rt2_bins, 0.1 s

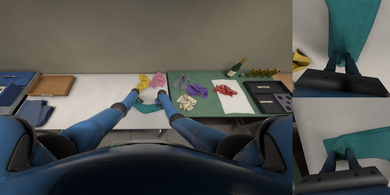R 540 -133 20, 0 0 -100, -25 97 0, 35. L 594 137 19, 16 18 -97, -75 66 0, 28. Base. Head 0 60. Camera 97 0 950, 50 0 -87, 0 -100 0

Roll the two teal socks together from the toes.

0 128 127 129 128 128 128 134 129 127 128 128 128 128 160 128 128 128 128 128
